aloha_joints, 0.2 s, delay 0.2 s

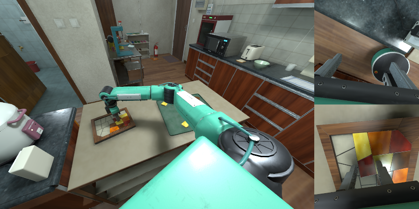R joints 74 25 -82 77 -105 88 143, 679 -121 860, 0 0 -100, -100 2 0, 43. L joints 102 78 -92 109 96 -98 31, 498 465 1057, 0 0 -100, 0 -100 0, 110. Torso joints 630. Base. Head -37 42. Camera 122 -49 1427, 59 -45 -67, -61 -79 0
[1.780, 1.361, -1.603, 1.901, 1.668, -1.717, 0.549, 1.00, 1.295, 0.428, -1.437, 1.336, -1.825, 1.529, 2.490, 0.39, 0.630, 0.000, 0.000, 0.000, -0.654, 0.736]

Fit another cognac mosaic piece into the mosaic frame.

[1.781, 1.360, -1.603, 1.904, 1.668, -1.718, 0.551, 1.00, 1.308, 0.526, -1.422, 1.461, -1.804, 1.558, 2.473, 0.52, 0.630, 0.000, 0.000, 0.000, -0.654, 0.736]
